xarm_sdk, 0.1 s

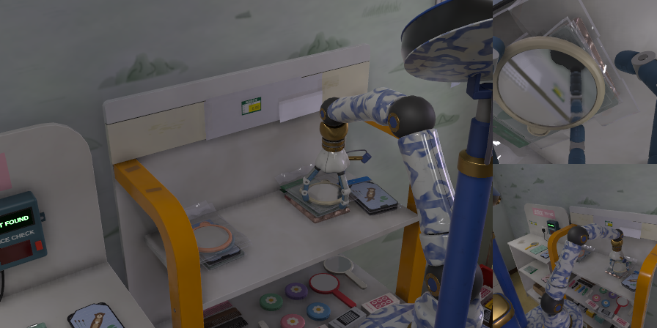R 556 -84 51, 0 -2 -100, -46 89 -2, 113, tips 0 -75 147, 43 25 148, -57 37 146. Base. Camera -607 900 950, 75 -46 -47, -53 -85 -2
arm.set_servo_cartesian([556.1, -83.7, 51.2, -179.1, -0.2, -152.6])
arm.set_gripper_position(673)
arm.move_thumb(0.0, -75.4, 146.5)
arm.move_index(42.7, 24.7, 147.9)
arm.move_middle(-57.1, 36.9, 146.4)
base.move(0.0, 0.0, 0.0)

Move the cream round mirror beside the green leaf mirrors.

arm.set_servo_cartesian([556.0, -83.6, 51.3, -179.0, -0.2, -152.6])
arm.set_gripper_position(667)
arm.move_thumb(0.0, -75.5, 147.5)
arm.move_index(43.1, 25.3, 147.9)
arm.move_middle(-57.1, 37.9, 146.4)
base.move(0.0, -0.1, 0.0)
